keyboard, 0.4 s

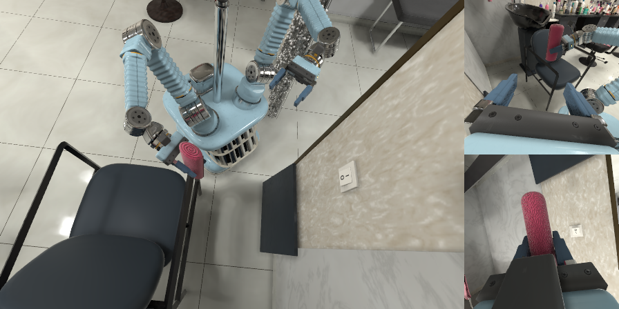R -48 665 232, 79 40 -47, 51 0 86, 44. L 232 571 470, -62 35 -70, -72 9 69, 94. Camera 1461, 9 92 39, 100 -10 0

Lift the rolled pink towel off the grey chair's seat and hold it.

R> d77 f1 w60 q13 x9 L> a49 r35 s52 i8 e12 l5
